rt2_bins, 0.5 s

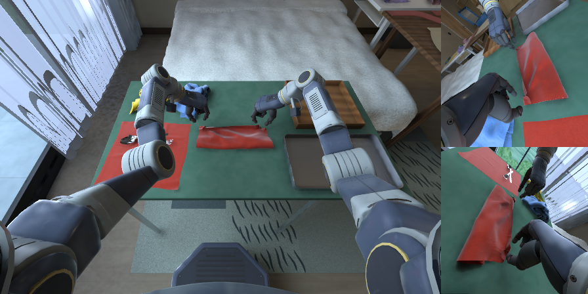R 599 -164 849, 1 2 -100, 26 97 2, 15, tips 15 26 124, 15 68 125, 6 43 74, -10 41 66, -21 39 59. L 612 85 853, 1 -2 -100, -25 97 -2, 14, tips 15 -26 124, 15 -68 125, 6 -44 74, -10 -40 66, -22 -39 59. Base. Head 0 57. Camera 74 -1 1453, 56 0 -83, 0 -100 0

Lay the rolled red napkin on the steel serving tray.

0 110 134 148 126 130 98 216 128 128 128 128 128 128 128 128 128 128 128 128 128 128 128 113 158 155 130 128 144 216 128 128 128 128 128 128 128 128 128 128 128 128 128 128 128 128 128 128 128 128
